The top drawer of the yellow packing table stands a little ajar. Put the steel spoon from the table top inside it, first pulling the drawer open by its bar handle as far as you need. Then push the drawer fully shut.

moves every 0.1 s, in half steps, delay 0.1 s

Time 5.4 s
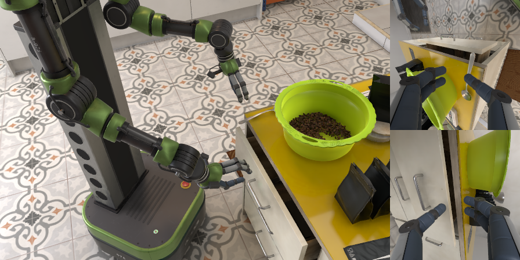C546 R521736428588537528536407511033t500474646i512525647m488525647e408654434 L526717499533573440489566575033t500526645i512476646m488476646e427648540

R498552499e500552500 Le494550501
R498550499e500552500 Le496550502
R499550502e500552500 Le497550500
R499548502e499552502 Le497550500
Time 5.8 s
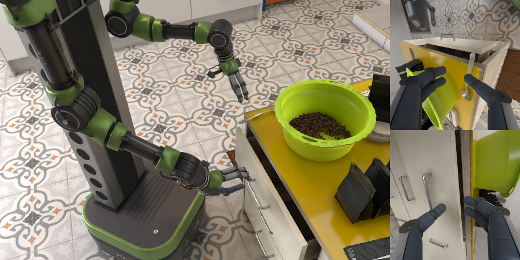C546 R521746428588537528536407511033t500474646i512525647m488525647e408663434 L526717499533573440489566574033t500526645i512476646m488476646e426657540

R499548502e497552500 Le500552500
R499546502e496552502 Le500552500
R500542500e494552501 Le501554498
R500540500e493550502 Le503552500
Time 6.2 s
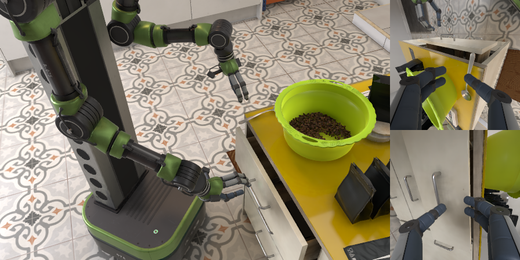C546 R521754428588537528536407511033t500474646i512525647m488525647e407671434 L526717499533573440489566574033t500526645i512476646m488476646e426665540

R498536499e496544502 L500500500e504546498
R497532500e497538500 Le504538498
R499530502e500530500 Le504532498
R500526500e500528500 Le503528500
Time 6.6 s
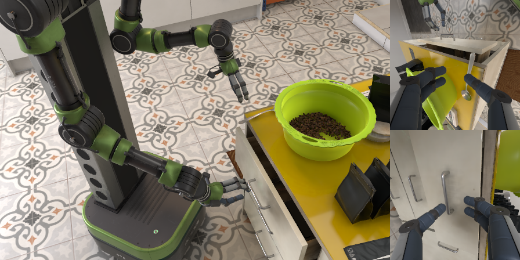C546 R521761428588537528536407511033t500474646i512525647m488525647e407679434 L526717499533573440489566574033t500526645i512476646m488476646e426673540

R500522500e500524500 Le503524500
R500518500e500520500
R499516502e500516500
R499512502e500510500 L497502500
